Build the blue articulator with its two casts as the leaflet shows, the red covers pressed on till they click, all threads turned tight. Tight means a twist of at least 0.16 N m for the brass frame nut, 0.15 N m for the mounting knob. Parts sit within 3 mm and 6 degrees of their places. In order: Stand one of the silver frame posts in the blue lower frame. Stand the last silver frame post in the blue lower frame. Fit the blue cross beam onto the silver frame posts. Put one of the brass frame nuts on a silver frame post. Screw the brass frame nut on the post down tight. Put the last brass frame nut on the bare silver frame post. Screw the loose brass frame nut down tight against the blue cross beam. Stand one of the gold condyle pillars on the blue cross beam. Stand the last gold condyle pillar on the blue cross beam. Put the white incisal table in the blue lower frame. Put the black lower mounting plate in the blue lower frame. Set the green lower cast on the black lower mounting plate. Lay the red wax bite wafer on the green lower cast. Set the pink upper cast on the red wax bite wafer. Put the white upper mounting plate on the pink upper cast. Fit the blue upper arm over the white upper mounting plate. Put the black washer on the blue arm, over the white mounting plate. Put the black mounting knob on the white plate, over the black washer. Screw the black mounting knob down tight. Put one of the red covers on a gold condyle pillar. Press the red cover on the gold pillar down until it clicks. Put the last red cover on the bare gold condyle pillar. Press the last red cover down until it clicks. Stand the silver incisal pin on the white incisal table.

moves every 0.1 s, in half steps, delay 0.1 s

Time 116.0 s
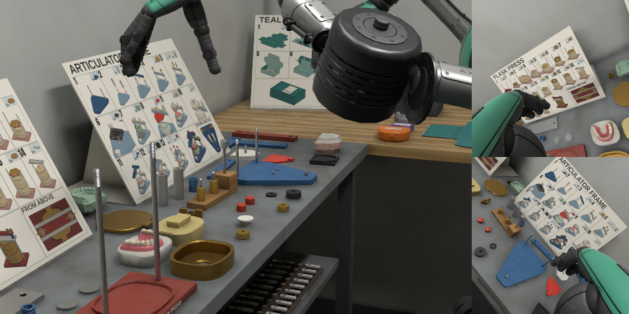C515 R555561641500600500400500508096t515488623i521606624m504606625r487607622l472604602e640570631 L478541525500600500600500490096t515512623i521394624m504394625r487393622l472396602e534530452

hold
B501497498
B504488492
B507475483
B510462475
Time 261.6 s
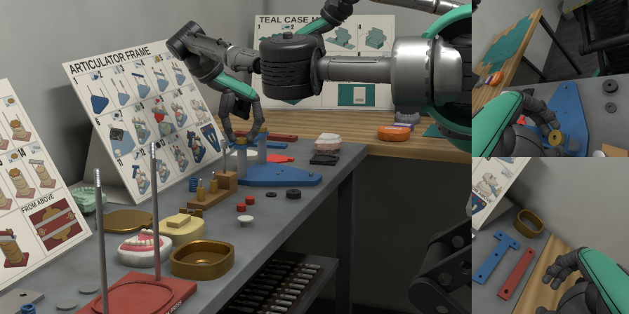C515 R542576722500600500408500539030t515524624i524569625m506570625r490540566l478539559e647542702 L502594632499600500404499472021t516471624i524436625m507436626r490457556l478458551e521547559

L500500500500444500500t500503500r500501504l500501504e472506427
L498500500500410500500t500503500i499497500l500501503
L500498496500392500500r500501506l501501505e470498375
L502498496502388498500l500500503
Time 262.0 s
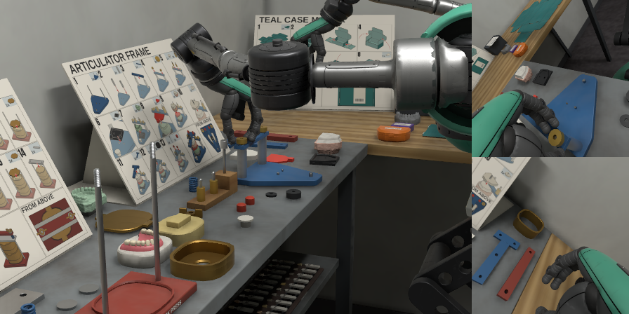C515 R542576722500600500408500539030t515524624i524569625m506570625r490540566l478539559e647542702 L501594632499600499433498426028t515475624i524431625m507432626r490459561l478460555e515548541

L502496500502392500500r500501505l500500503e492472405
L502500500502398500500r500501503l500500502
L502498502504404500500r500500502e502446450
L502500500504408500500r500500501
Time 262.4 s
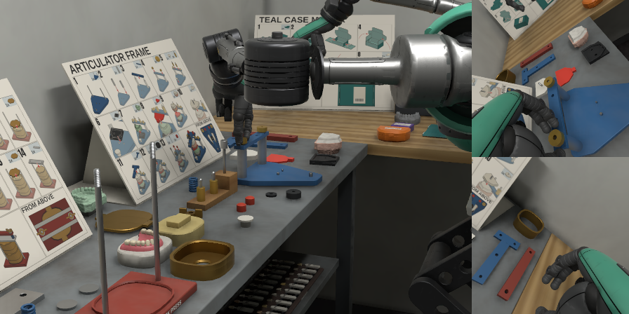C515 R542576722500600500408500539030t515524624i524569625m506570625r490540566l478539559e648542702 L502594632500600499500499400029t515475624i523431625m507432626r490460566l478460558e514541525

L502498500502410500500l501500501
L502500500500406498500e503472516
L500498502500402498500l500501501
L500498502500396500500l500501501
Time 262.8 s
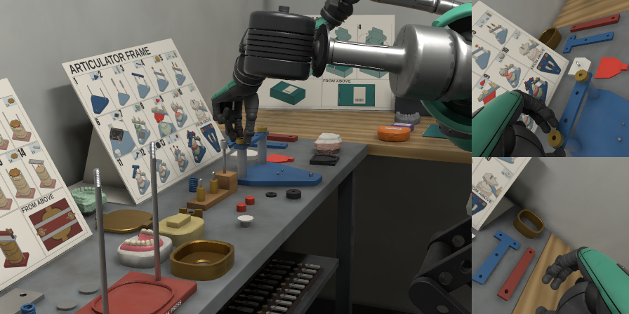C515 R542576722500600500408500539030t515524624i524569625m506570625r490540566l478539559e648542702 L502594632501600500562499421029t515475624i523431625m507432626r490460566l479460559e515534527

L500498502500392502500
L500500500498388502500e512486591
L500500500498388500500
L500498500498388500500e525502604
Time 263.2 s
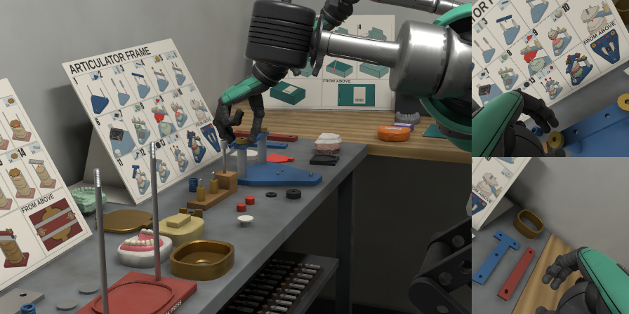C515 R542576722500600500408500539030t515524624i524569625m506570625r490540566l478539559e647542702 L502594632500600501599500488029t515475624i523431625m507432626r490460566l479461560e517532544

L502498500498388500500
L502498500498388500500
L504502500496388498500
L504502500496388498500e547530588
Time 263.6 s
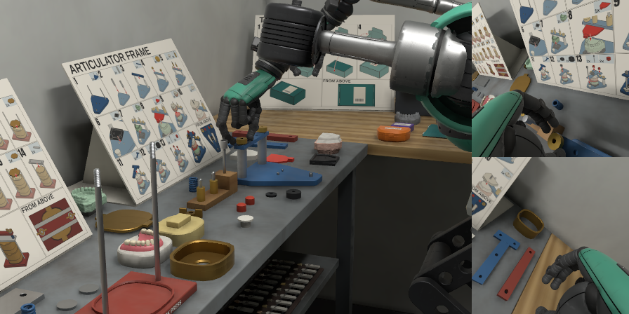C515 R542576722500600500408500539030t515524624i524569625m506570625r490540566l478539559e648542702 L501594632499600501578500563029t515475624i523431625m507432626r490460566l479461560e523536563

L504502498496396498500e553504581
L502500498498422500500e547486562
L502496500500450500500e535486539
L502498500500476500500
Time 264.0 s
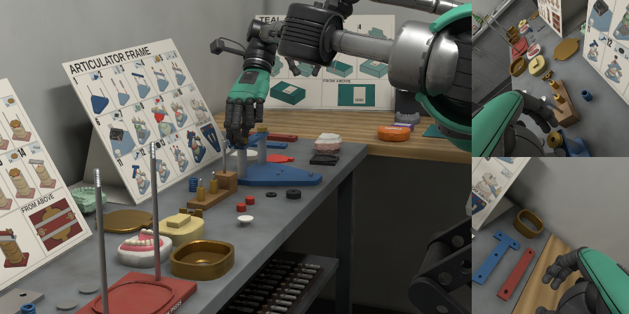C515 R542576722500600500408500539030t515524624i524569625m506570625r490540566l478539559e648542702 L502594632500600500530500595029t515475624i523431625m507432626r490460566l479461560e532536576

L500498500500492500500
hold
hold
Lt500498500i500503500m500504499
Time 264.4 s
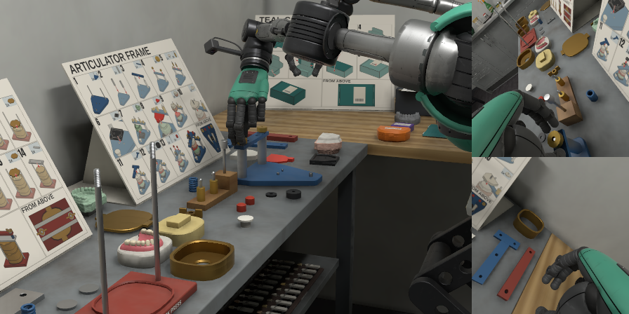C515 R542576722500600500408500539030t515524624i524569625m506570625r490540566l478539559e648542702 L502594632500600500527500596029t515475624i523431625m507432626r490460566l479461560e533536577

L500500498500502500500t500496500i500505500m500506499
Li500505500m500506500
L500500500500504500500t499496500i500505500m500504500
L500500500500506500500t499497500
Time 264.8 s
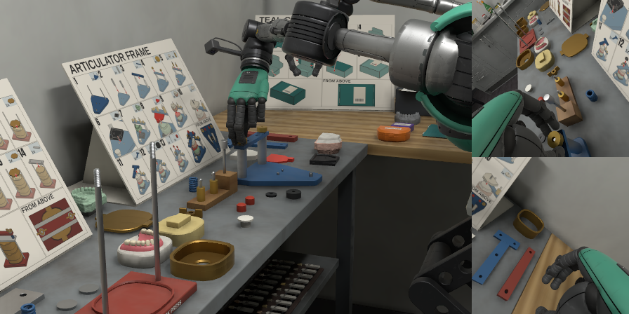C515 R542576722500600500408500539030t515524624i524569625m506570625r490540566l478539559e648542702 L502594632500600500528500596019t515471624i523437625m507437625r490460566l479461560e533536577

L500500500500508500500t500497500m499500500
L500498500500520500500t500497499i500502499m499503499e485506483
L500500498500538500500t501486496i499507498m499508497r500500498l500500498e473510468
L500500498502566500500t502478492i498511496m500512495r500500497l501500497e458506446
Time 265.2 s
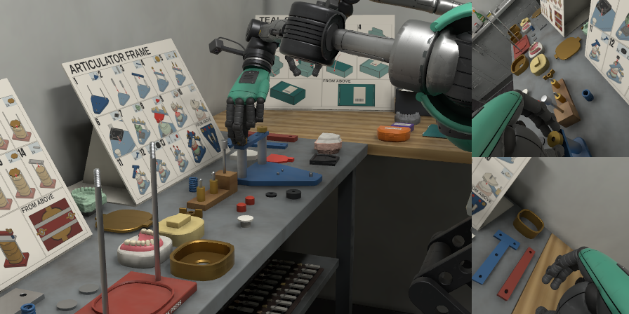C515 R542576722500600500408500539030t515524624i524569625m506570625r490540566l478539559e648542702 L502594632500600499543500590016t516470624i523439625m506439625r490460566l479461559e530537573

L500498500502588500500t500486496i499507498m500507497
L500498500500600500500r500500497l501499497e462468429
L500498498500598500500t500486495m500507497r500500497
L500498498500578500500t500485495l500500498
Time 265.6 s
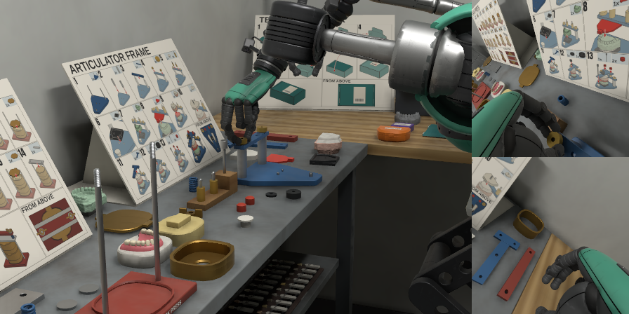C515 R542576722500600500408500539030t515524624i524569625m506570625r490540566l478539559e648542702 L502594632500600500590500544014t516469624i523440625m506439625r490460562l479460556e522533559

L500500498500554500500t499486495i499505498m500506497r500500497l500500498
L500498498500528500500t498487496m500506498l500500498
Lt498488496r500499497l500499498
Lt498487496l500499498
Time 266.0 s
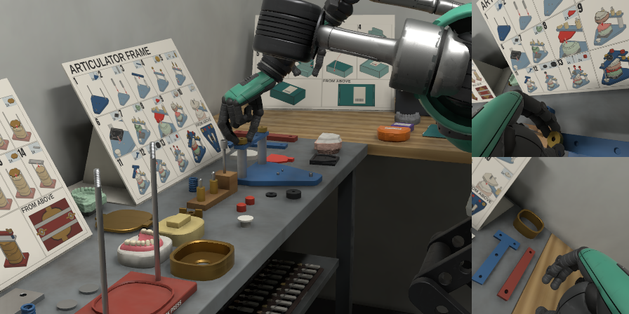C515 R542576722500600500408500539030t515524624i524569625m506570625r490540566l478539559e648542702 L502594632500600500598500520015t517469624i523440625m506439625r490460559l479460553e519531553

Lr500499498l500499498
Lt498483495i499507498m499508497r499499499
L498500498500502500500t500473489i498513496m499513494
L498500498500508500500t501468485i498515494m499515492r499498499l500499500
L498498496500518500500t501466485i497516494m499517492
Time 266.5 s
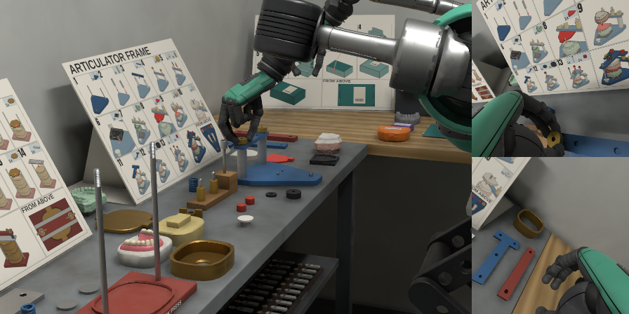C515 R542576722500600500408500539030t515524624i524569625m506570625r490540566l478539559e647542702 L502594632500600500598500520014t517469624i523441625m506440625r490459557l478459551e519531553

L498498496500528500500t500467485m499516492
L498498496500534500500t500468486i497515494
L500498496500536500500t499470487i498514494m500514493l500500499
L498498496502524500500t499472488i498513495m500513494
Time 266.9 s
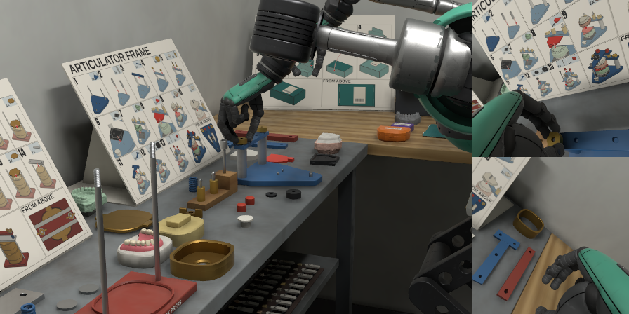C515 R542576722500600500408500539030t515524624i524569625m506570625r490540566l478539559e648542702 L502594632500600500600500499013t517468624i523441625m505440625r490457556l478458551e518531547

Lt498473489
Lt498474490i498512496m501512495
Lt497475490m501511495
L498500496500504500500t497476491i499511496
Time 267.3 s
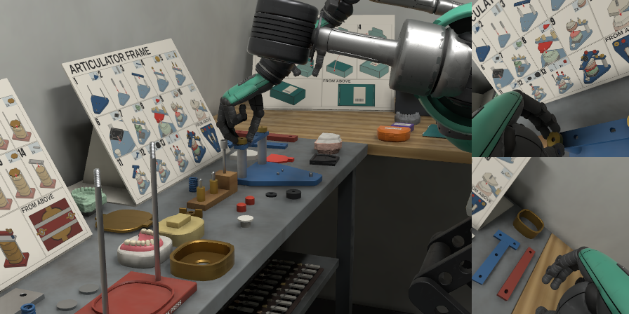C515 R542576722500600500408500539030t515524624i524569625m506570625r490540566l478539559e647542702 L502594632500600500600500492013t517469624i523441625m506440625r490457556l478458551e517531545

L498500498500520500500t497477491m499511495
L498500498500538500500t496478492i498510496m499510495
L498500496500550500500i498509497
L498498496500552500500e494496455
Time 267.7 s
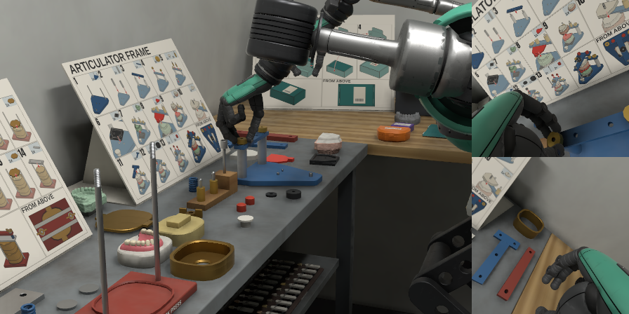C515 R542576722500600500408500539030t515524624i524569625m506570625r490540566l478539559e647542702 L502594632500600500597500474013t516469624i524441625m506440625r490457556l478458551e516532539

L498498496500552500500
L498500498500550502500t497477491i498510496
L496498498500532502500
L496498498500514500500t496476491i498511496m500511495
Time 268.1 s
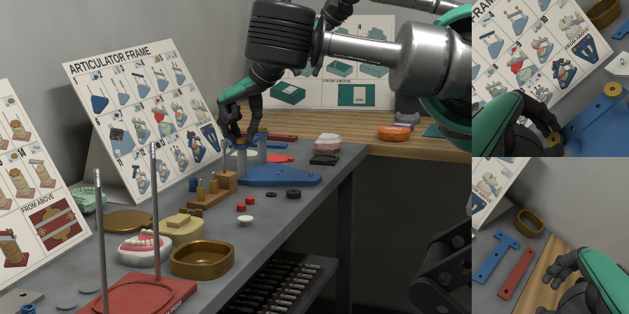C515 R542576722500600500408500539030t515524624i524569625m506570625r490540566l478539559e647542702 L502594632500600500582500442014t517469624i524441625m506440625r490457556l478458551e515532533

Lt496475490
hold
L496498498500504500500
L496498498500520500500
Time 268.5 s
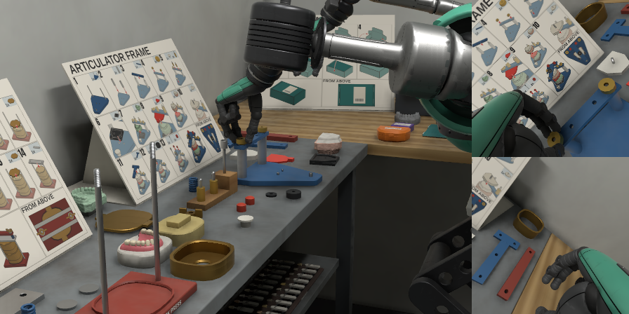C515 R542576722500600500408500539030t515524624i524569625m506570625r490540566l478539559e647542702 L502594632500600500580500440014t517469624i524441625m507440625r489457556l478458551e515532532

L496498498500540500500
L496498498502552500500
L496498498502550500500e499508470
L496498498502532500500
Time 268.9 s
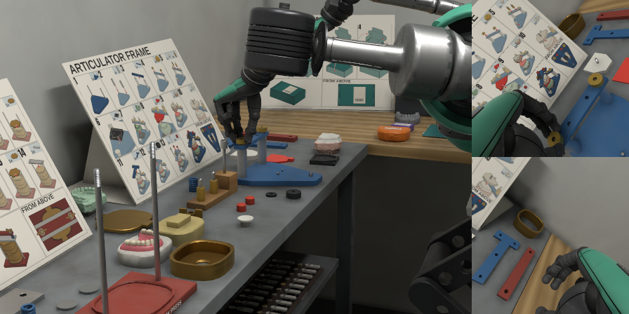C515 R542576722500600500408500539030t515524624i524569625m506570625r490540566l478539559e647542702 L502594632500600500560500420014t518469624i524440625m507440625r489457556l478458551e515534527

L496498500500514500500t493475490i498512495
hold
hold
L500500500500500500500
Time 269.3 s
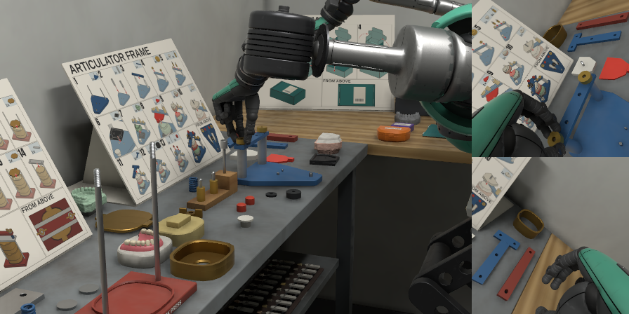C515 R542576722500600500408500539030t515524624i524569625m506570625r490540566l478539559e647543702 L502594632500600500552500415013t518469624i524440625m507440625r490457556l478458551e515534526

hold
Lt492475490
hold
L500500500500500500500
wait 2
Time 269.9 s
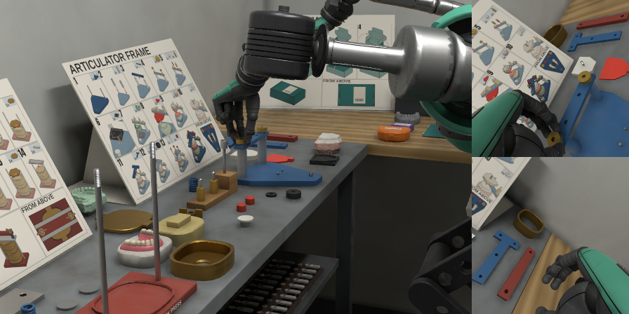C515 R542576722500600500408500539030t515524624i524569625m506570625r490540566l478539559e647543702 L502594632500600500553500415013t517468624i524441625m507440625r489457556l478458551e515534526

hold
L498500500500496500500t495477491i498510497
L496498498500466500500t496489497i499505499m500505498
L494498498500438500500t501500500i500499500m500501500
L496498498500450500500t500501500m500499500
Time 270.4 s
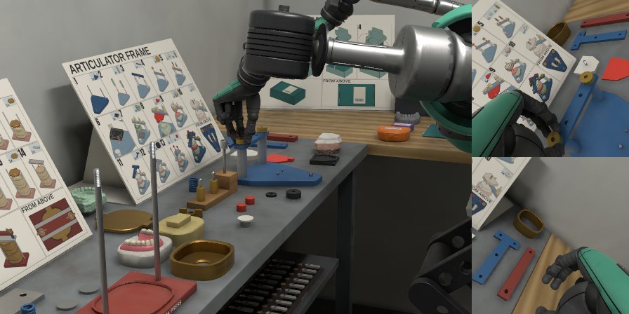C515 R542576722500600500408500539030t515524624i524569625m506570625r490540566l478539559e647543702 L502594632500600500566500425014t516469624i525441625m507439625r489457556l478458551e515533529

L496498498500478500500t501501500i500498500m500499500
Lt500501500i500498500m500498500
L498496498t500502500i500497500m500497500
L497480492500500500500t499508500i500489500m500490500r500500503l500501501
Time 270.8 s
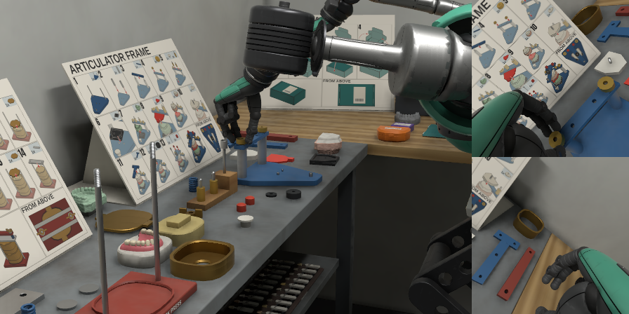C515 R542576722500600500408500539030t515524624i524569625m506570625r490540566l478539559e647543702 L501594632500600500577500437019t517472624i525438625m507437626r489457556l478458551e515533531

L490462479500496500500t498515499i499485500m500486499r500502506l501502505e504478480
L476452452500490500500t498512500i499486500m499487500r500501504l501502504e506474456
L462454425500482500500t499507500r501503504l501501506e507480436
L451470410500480500500t500501500r501502504e510488425
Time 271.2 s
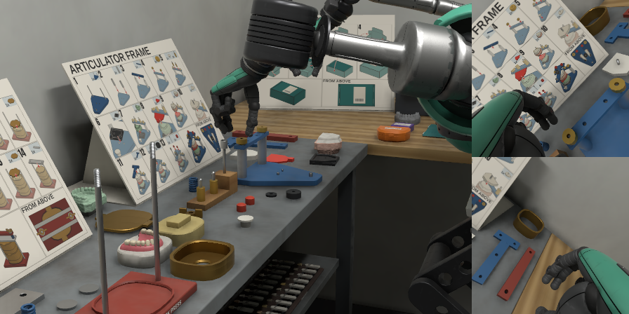C515 R542576722500600500408500539030t515524624i524569625m506570625r490540566l478539559e647542702 L498586625500600500580500441047t515485624i524423625m506423625r490458561l478460555e516529522

L450494407498480500500m500499500l501500504
L451522410498480500500r500500502l500500502
L455548416498480500500r499499501
L462550431500482500500r499499501
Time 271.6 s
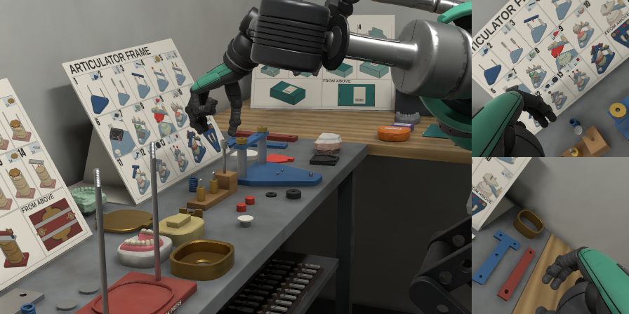C515 R542576722500600500408500539030t515524624i524569625m506570625r490540566l478539559e648542702 L488587606500600500588500453049t515485624i524421625m506421625r491460565l479461559e519532507

L470538445500486500500
L485520469r500500501
L495506490
hold
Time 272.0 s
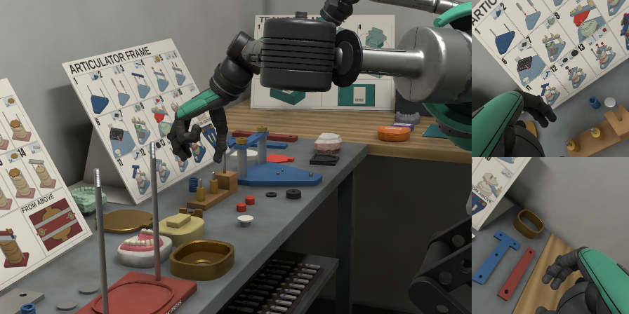C515 R542576722500600500408500539030t515524624i524569625m506570625r490540566l478539559e648542702 L483594596500600500592500460049t515485624i524421625m506421625r490460566l478460559e520535502

L500500500
hold
hold
hold
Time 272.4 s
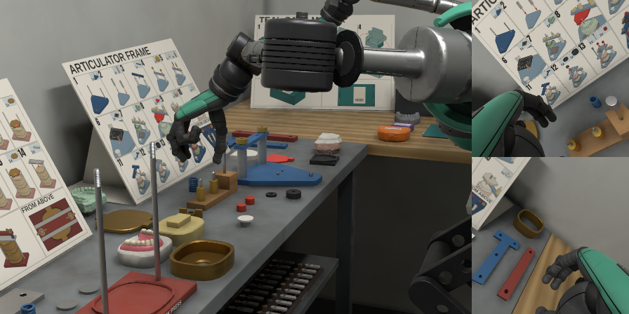C515 R542576722500600500408500539030t515524624i524569625m506570625r490540566l478539559e648542702 L483594596500600500592500460049t515485624i524421625m506421625r490460566l478460559e520535502

hold
Re496514502 L500518502t500494500i500505500m500506500e494518503
L500538502500498498500t500489500i500511500m500511500
L500552500t500489500i500512500m500512500
L498544500500500500500t500490500i500511500m500512500
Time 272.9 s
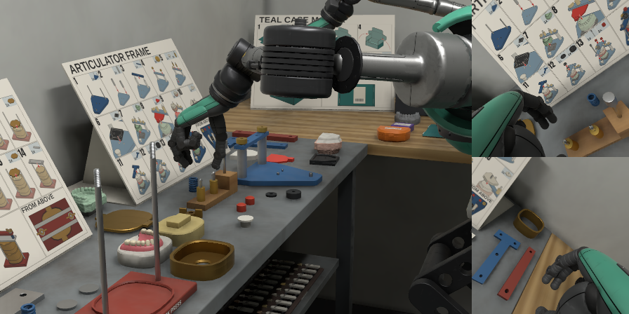C515 R542576722500600500408500539030t515524624i524569625m506570625r490540566l478539559e647544702 L483599597501600500592499461035t515478624i524429625m506429626r490460566l478460559e519539502

L502548498t500491500i500511500m500513500
L502546500t500491500i500510500m500506500
L502536500t500492500i500505500m500505499
L500524500t500497500i500503500m500501500
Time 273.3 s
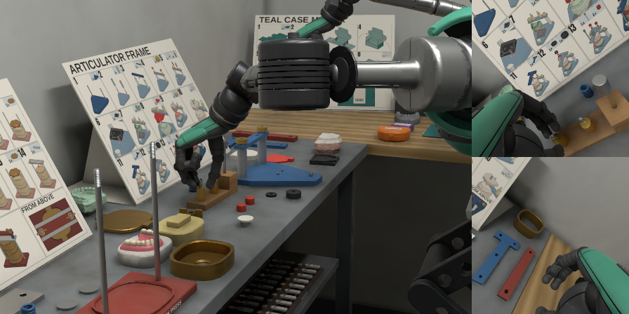C515 R542576722500600500408500539030t515524624i524569625m506570625r490540566l478539559e647543702 L483609597501600500592499461011t515467624i524441626m506441626r490460566l478460559e518543504

L500512498t500499499m500503499
L500506498t500493497i499506498m500506498r500500498l501500499
Lt501486495i498508497m500508496r500500497l501500497
Lt501485495i498508497
